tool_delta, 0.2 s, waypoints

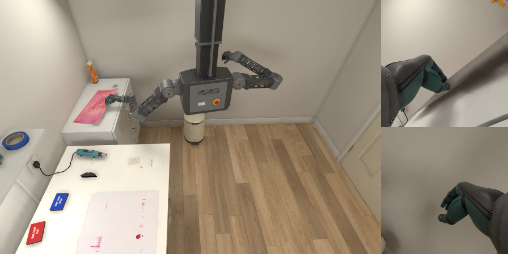R 306 938 1840, -15 88 46, -31 -48 82, 20, tips 15 29 124, 21 64 125, 4 64 125, -12 65 122. L -736 1194 1548, -78 60 -18, 61 79 2, 0, tips 16 -38 125, 20 -50 125, 5 -50 126, -12 -47 122. Base. Camera 1290, 0 69 72, 100 0 0

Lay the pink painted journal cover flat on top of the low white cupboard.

R500500500t500500500i500501500m500500500r500500500 L501515506497500501500t500482494i499510497m500506497r500500500 B500500500
